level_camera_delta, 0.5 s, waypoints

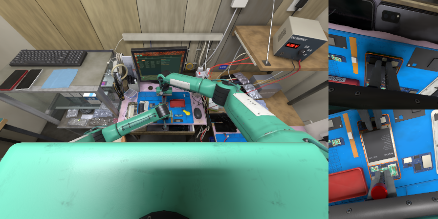R -2 709 476, -2 97 -26, -100 -1 4, 6. L -4 740 363, 3 95 32, -100 3 0, 9. Base. Head 0 60. Camera 765, 0 87 50, 100 0 0

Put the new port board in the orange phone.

R501503500500500500494 L500503498500500505503 B500500500
